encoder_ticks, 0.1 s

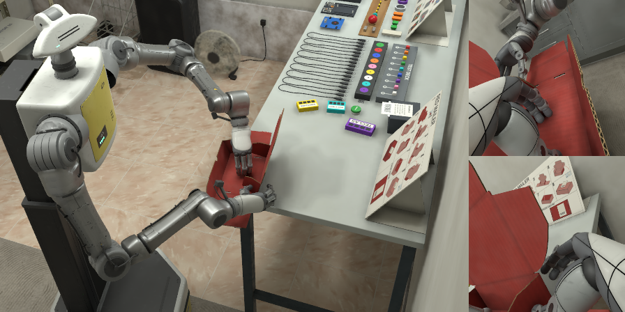R joints 12 13 -40 101 19 -28 75, 587 67 864, 8 92 -38, 100 -8 0, 47, tips 13 19 133, 25 82 136, 6 82 135, -11 83 131. L joints 26 58 -47 120 70 -54 -22, 503 201 839, 1 0 -100, -26 96 0, 50, tips 13 -18 134, 25 -84 135, 6 -84 135, -11 -84 131. Torso joints 774. Base. Camera 741 -1289 2240, -13 73 -67, 99 13 -4
2184,2193,1596,3193,2265,1724,2897,47,13,19,133,25,82,136,6,82,135,-11,83,131,2342,2702,1518,3416,2841,1429,1798,50,13,-18,134,25,-84,135,6,-84,135,-11,-84,131,774,0,0,2048

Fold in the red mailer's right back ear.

2189,2140,1596,3164,2231,1715,2894,48,13,17,134,25,82,136,6,82,136,-11,83,131,2334,2699,1517,3403,2850,1444,1777,53,12,-15,135,25,-86,136,6,-84,135,-11,-85,131,773,0,0,2048
